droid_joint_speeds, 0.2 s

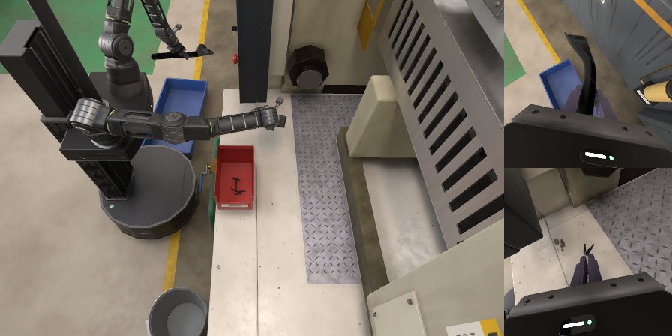R joints 14 82 56 36 138 -64 -66, 740 -15 859, 17 61 -78, 96 -27 0, 5. L joints 56 20 -10 135 8 -21 147, 247 571 749, 21 42 -88, 69 -70 -16, 32. Torso joints 541. Camera 627 -937 1937, 1 53 -85, 100 0 1

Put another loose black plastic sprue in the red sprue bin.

[0.26, -0.26, -0.05, 0.59, -0.05, 0.23, 0.31, 1.00, 0.00, 0.00, 0.00, 0.01, -0.01, -0.01, 0.00, 1.00, 0.001]
